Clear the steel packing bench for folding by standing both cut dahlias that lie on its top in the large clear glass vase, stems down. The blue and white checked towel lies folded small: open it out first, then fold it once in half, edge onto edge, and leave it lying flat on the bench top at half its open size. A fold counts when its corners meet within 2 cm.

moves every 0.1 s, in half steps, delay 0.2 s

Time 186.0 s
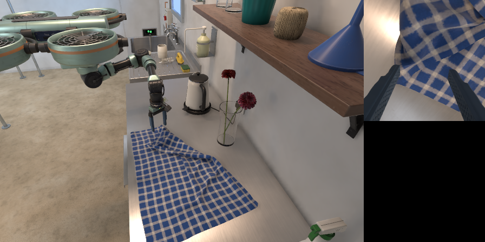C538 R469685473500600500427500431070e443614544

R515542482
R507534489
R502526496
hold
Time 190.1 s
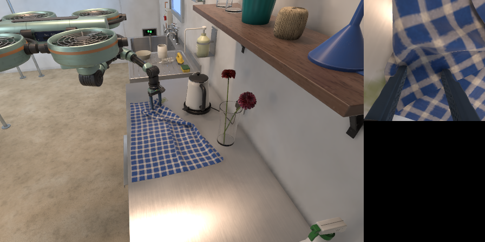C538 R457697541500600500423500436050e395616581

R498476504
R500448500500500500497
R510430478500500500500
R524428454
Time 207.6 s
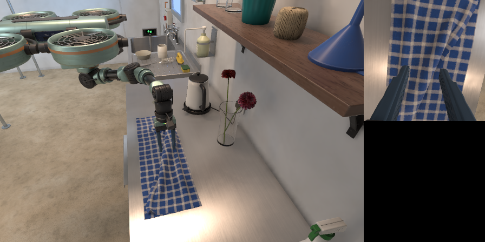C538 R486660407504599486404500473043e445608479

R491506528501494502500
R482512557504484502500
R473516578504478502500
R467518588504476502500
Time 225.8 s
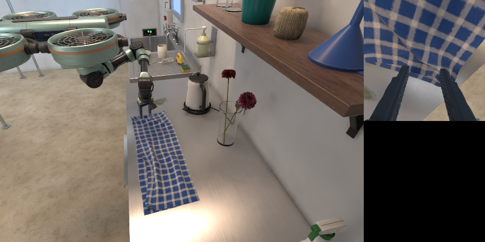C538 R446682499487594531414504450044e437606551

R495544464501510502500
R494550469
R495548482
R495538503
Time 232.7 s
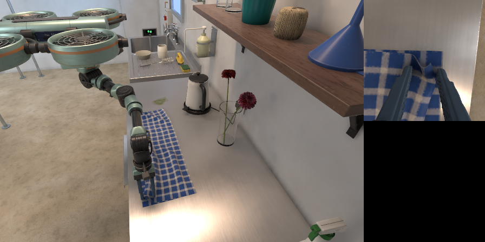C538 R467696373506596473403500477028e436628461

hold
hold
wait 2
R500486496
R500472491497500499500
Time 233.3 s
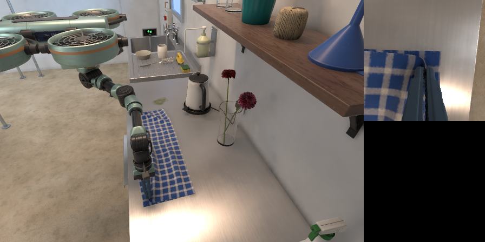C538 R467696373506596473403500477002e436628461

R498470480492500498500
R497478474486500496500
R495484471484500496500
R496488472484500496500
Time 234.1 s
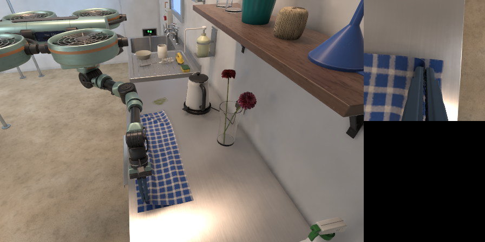C538 R466689366510591460403500477002e438626463

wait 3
R498514497
R494526494
R493532492
R494530494
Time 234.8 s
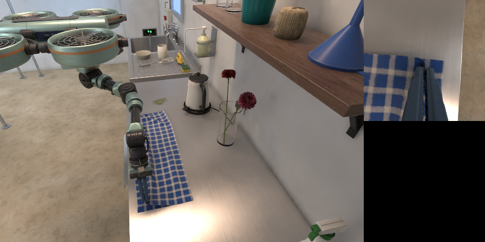C538 R465690366509591460403500477002e438626463

R495518496
hold
hold
hold
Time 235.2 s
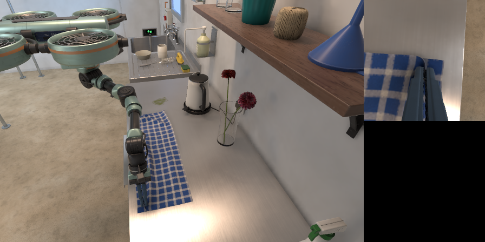C538 R464695364510591460403500477002e437629462

R496502498502500499510
R493504495502500499514
R492502493500500500500
R492498493500500500505
R483482491
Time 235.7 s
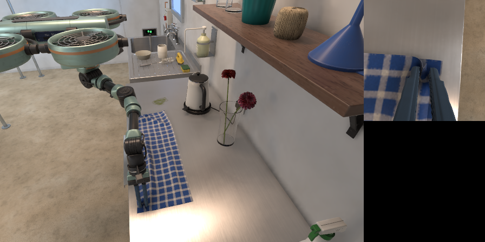C538 R463696364510591461403501477016e436629461

R477462492500500500514
R490436506503500501500
R512418525506500503513
R534422543514500504500
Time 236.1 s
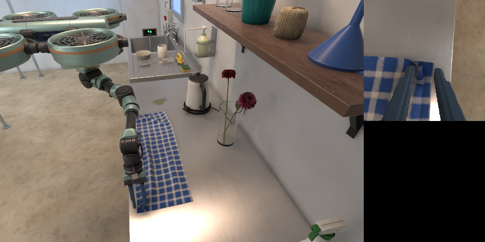C538 R460692362510591461403501477034e436627460

R549438553519500505509
R547450549519500505500
R538460543515500503500
R521474525510500501500
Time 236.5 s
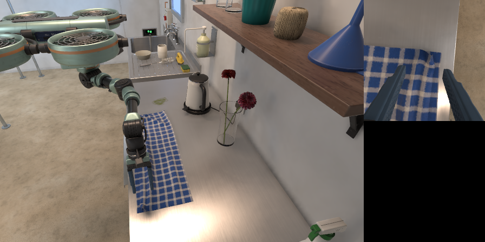C538 R466676370508595469403500477056e436619461

R508492509
hold
R500502500500500500500
R498504497497500499478
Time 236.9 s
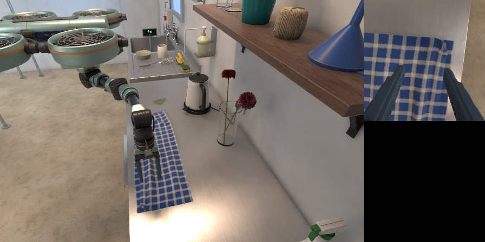C538 R471670376506597477403500477056e432616457

R488520479492500498500
R476540463484500496460
R466554453476500495470
R464558449475500496476
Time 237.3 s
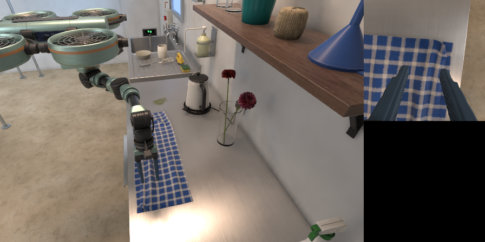C538 R470672374507596474403500477038e434617459

R468562452482500497500
R476562458489500497500
R486552471
R498540488
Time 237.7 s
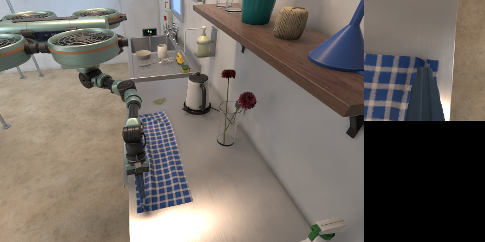C538 R463684364510591459403500477000e438624463

R509528500
R515520503
R517516506
R517508506
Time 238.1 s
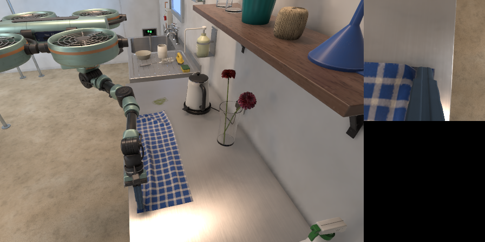C538 R462694360510590457403500477000e435629460

R516486507
R514466508
R528466512
R541478516
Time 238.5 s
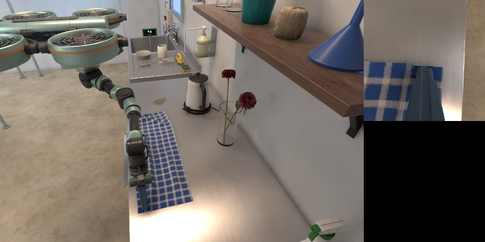C538 R466695361510590457403500477000e436630460

R548488519
R544492516
R527496510
hold
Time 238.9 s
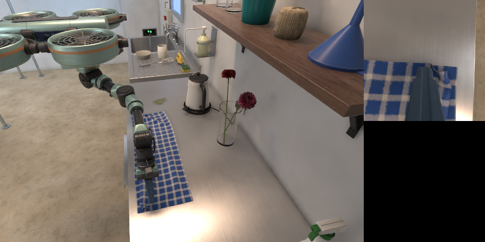C538 R473689365510590457403500477000e436628461

hold
hold
hold
R468510500507500505516
R437520499514500508530
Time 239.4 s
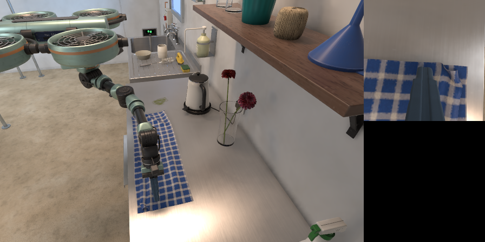C538 R477689366510590457403500477000e436628460

R427524500517500509500
R436526502517500509500
R462528501
R487526501
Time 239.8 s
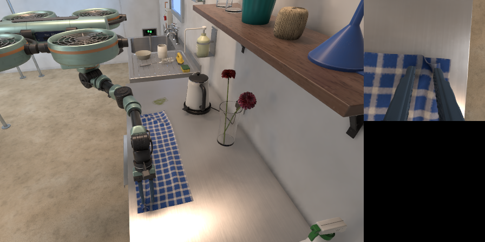C538 R466692366506593465403497477030e434628458

R498514501
hold
hold
R503504501501500502492
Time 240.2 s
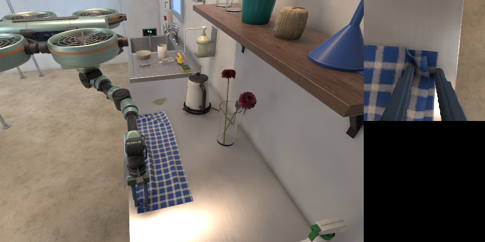C538 R461697366504595469403496477030e432630456

R505504501501500502485
R508504502
R510504501500500500479
R510504501
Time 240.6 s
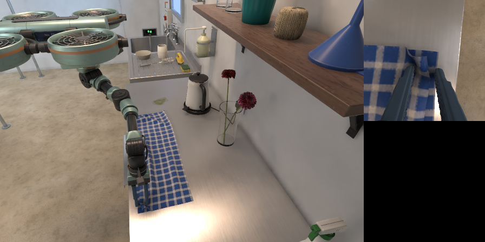C538 R462697366503595469403496477029e432630456

R508504502500500500474
R505504501
R506504503
R505504501
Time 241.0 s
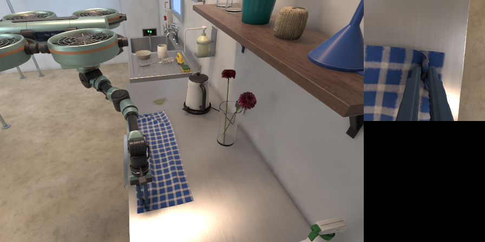C538 R463697367504595469403496477010e431630455

hold
hold
R499486498
R498472497
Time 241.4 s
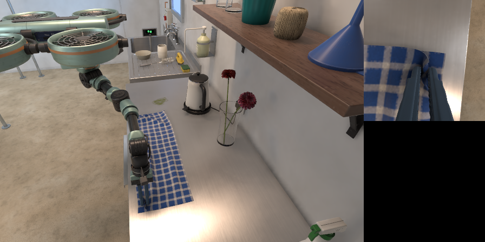C538 R464697367504595469403496477010e431631455

R499476498
hold
R500498500
hold
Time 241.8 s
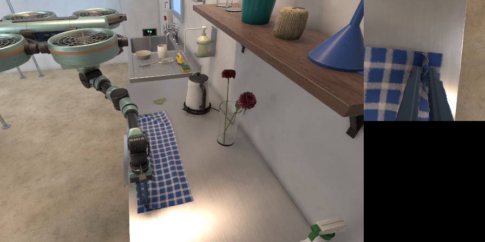C538 R464693366504595469403496477010e431629455

hold
R500500500503500489500
R500502500506500478500
R500500500506500471500
R500498500507500468500
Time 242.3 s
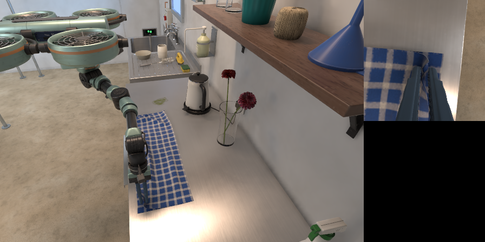C538 R464693366509595470403502477010e432628455

R500500500508500466500
R499500498508500466500
R500500500508500466500
R500498500510500465500
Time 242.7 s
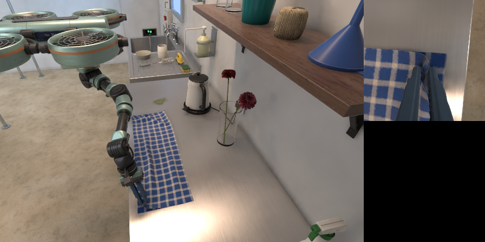C538 R464693366532592476406527478010e432624456

R500500500510500465500
R499500498508500466500
R500500500508500466500
R500500500509500467500
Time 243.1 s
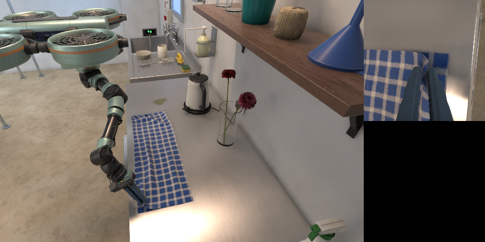C538 R464693366555581481417552481009e427622452

R497500499506500471500
R499498498505500476500
R500498500504500486500
hold
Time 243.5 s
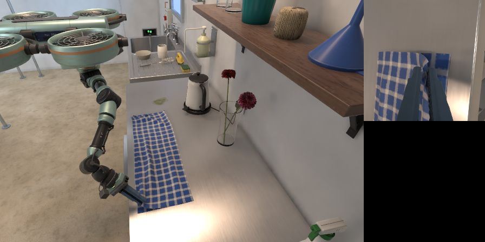C538 R464692366573567485432571484009e421624447

hold
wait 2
R499500498500500500510
R498498497500500500512
R496496493
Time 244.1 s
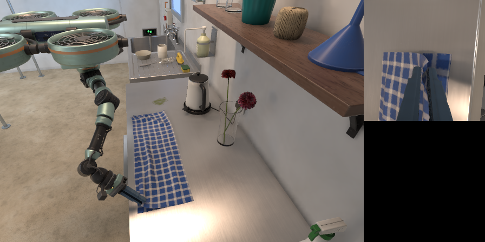C538 R464692366576564486435574485009e419625445

R494496490
R488498484
R483500478500500500503
R479500475
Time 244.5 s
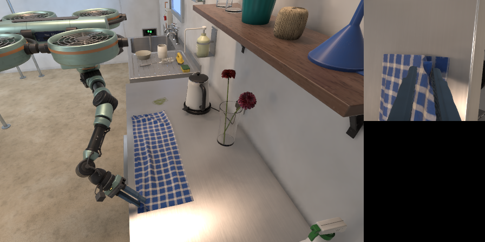C538 R463692364576564486435574485021e417625444

R478498478
R476490482
R474480487
R474468499
